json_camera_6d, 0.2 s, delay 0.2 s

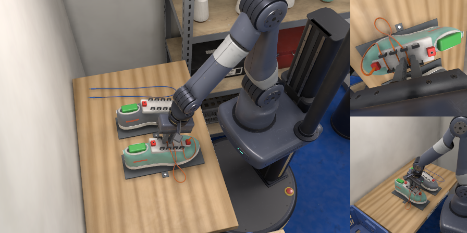R -26 80 1297, -28 59 76, -93 1 -36, 12. Base. Camera 1239, 0 -56 -83
{"arm": {"position": [-0.026, 0.080, 1.297], "rotation": [0.219, 0.806, -0.549, -0.934, 0.010, -0.358], "gripper": 0.012}, "base": [0.000, 0.000, 0.000]}

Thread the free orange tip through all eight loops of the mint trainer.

{"arm": {"position": [-0.022, 0.054, 1.287], "rotation": [0.218, 0.807, -0.549, -0.934, 0.009, -0.358], "gripper": 0.012}, "base": [0.000, 0.000, 0.000]}
